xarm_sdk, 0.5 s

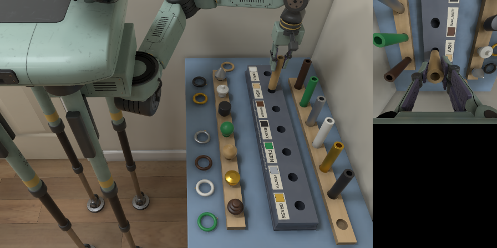R 680 185 170, 0 0 -100, -100 0 0, 26. Base. Camera 356 -656 901, 1 62 -78, 100 -1 0
arm.set_servo_cartesian([680.1, 185.1, 170.5, -179.9, 0.0, -89.8])
arm.set_gripper_position(183)
base.move(0.0, 0.0, 0.0)

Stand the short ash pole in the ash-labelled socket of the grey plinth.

arm.set_servo_cartesian([680.0, 179.5, 162.6, -180.0, 0.1, -89.8])
arm.set_gripper_position(111)
